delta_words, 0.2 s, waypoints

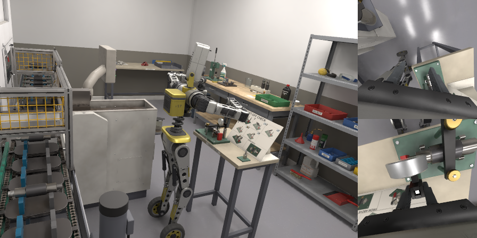R 478 722 2059, 0 100 0, -45 0 89, 30. L 258 631 2326, 0 100 1, 99 0 -10, 60. Base. Camera 862, 4 33 94, 99 -12 0

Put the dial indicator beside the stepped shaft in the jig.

R left 1 down 11 near 1 tipaway 0 close 10 L right 0 B500500500
